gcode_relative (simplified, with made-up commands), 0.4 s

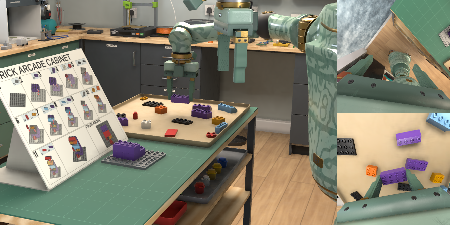R 402 -589 68, 0 1 -100, -92 40 0, 62. L 446 216 307, 0 0 -100, 0 -100 0, 110. Base. Camera 725 1259 499, -15 -96 -25, -99 15 1

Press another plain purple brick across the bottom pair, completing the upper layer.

T1 G91 G1 X12.0 Y83.9 Z8.7 A0.0 B0.0 C-2.0 S52.4
